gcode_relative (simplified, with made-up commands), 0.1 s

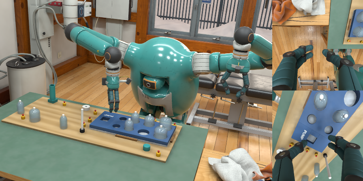R 490 -80 114, 0 1 -100, 79 61 1, 56, tips 0 -37 146, 12 36 147, -12 37 147. L 372 418 243, 1 0 -100, 0 -100 0, 24, tips 0 21 146, 12 -20 147, -12 -20 147. Base. Camera 1638 483 690, -87 -34 -36, -39 92 6

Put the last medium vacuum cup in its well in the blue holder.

T1 G91 G1 X8.0 Y-22.1 Z-0.8 A0.0 B0.0 C0.0 S56.8
T2 G91 G1 X0.0 Y0.0 Z0.0 A0.0 B0.0 C0.0 S24.9
